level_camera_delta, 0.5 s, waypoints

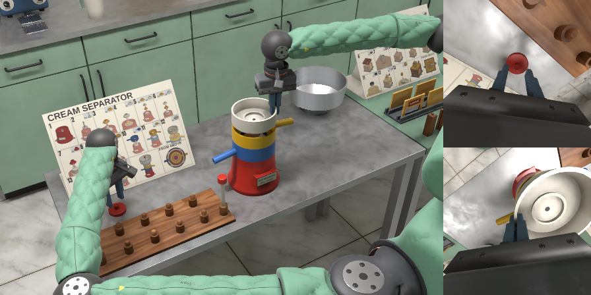R 132 791 1228, 0 100 0, -98 0 -22, 3. L -355 995 1076, 0 100 0, -61 0 -79, 35. Base. Camera 1046, -2 60 80, 100 3 0

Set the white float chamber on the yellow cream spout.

R500509500501500501497 L500500500 B500500500
